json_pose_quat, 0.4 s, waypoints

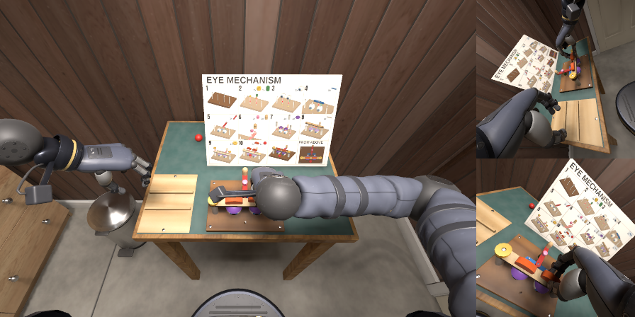R 392 -51 966, 0 -1 -100, 100 -1 0, 9, tips 15 34 124, 24 59 125, 6 58 125, -10 43 56, -22 41 51. L 387 252 1034, 0 -1 -100, -50 87 0, 37, tips 15 -21 125, 23 -72 125, 6 -73 126, -10 -41 66, -21 -39 59. Base. Head 0 52. Camera 125 0 1474, 61 0 -79, 0 -100 0
{"right": {"position": [0.392, -0.051, 0.966], "rotation": [0.000, 0.711, 0.704, -0.004], "gripper": 0.009, "thumb": [0.015, 0.034, 0.124], "index": [0.024, 0.059, 0.125], "middle": [0.006, 0.058, 0.125], "ring": [-0.010, 0.043, 0.056], "little": [-0.022, 0.041, 0.051]}, "left": {"position": [0.387, 0.252, 1.034], "rotation": [0.001, 0.259, -0.966, 0.002], "gripper": 0.037, "thumb": [0.015, -0.021, 0.125], "index": [0.023, -0.072, 0.125], "middle": [0.006, -0.073, 0.126], "ring": [-0.010, -0.041, 0.066], "little": [-0.021, -0.039, 0.059]}, "base": [0.000, 0.000, 0.000], "head": [0.001, 0.909]}

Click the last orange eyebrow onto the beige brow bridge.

{"right": {"position": [0.393, -0.053, 0.965], "rotation": [0.002, 0.685, 0.729, -0.002], "gripper": 0.000, "thumb": [0.017, 0.051, 0.118], "index": [0.023, 0.051, 0.122], "middle": [0.006, 0.049, 0.121], "little": [-0.021, 0.041, 0.051]}, "left": {"index": [0.024, -0.073, 0.126], "ring": [-0.011, -0.041, 0.066], "little": [-0.021, -0.039, 0.060]}, "head": [0.000, 0.907]}
